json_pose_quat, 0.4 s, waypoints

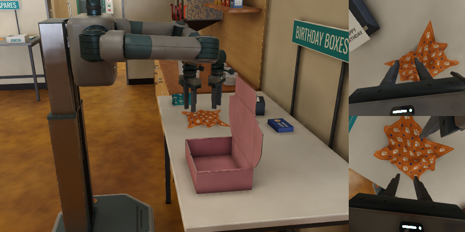R 487 65 878, 0 0 -100, 49 -87 0, 48. L 641 132 866, 0 0 -100, -57 -82 0, 53. Base. Camera 254 -1580 1474, 9 93 -36, 100 -10 -1
{"right": {"position": [0.487, 0.065, 0.878], "rotation": [0.000, 0.968, 0.251, 0.001], "gripper": 0.048}, "left": {"position": [0.641, 0.132, 0.866], "rotation": [0.001, -0.954, 0.299, -0.001], "gripper": 0.053}, "base": [0.000, 0.000, 0.000]}

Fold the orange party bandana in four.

{"right": {"position": [0.471, 0.096, 0.876], "rotation": [0.002, 1.000, -0.023, 0.001], "gripper": 0.044}, "left": {"position": [0.651, 0.087, 0.875], "rotation": [0.000, -1.000, 0.026, 0.002], "gripper": 0.044}}
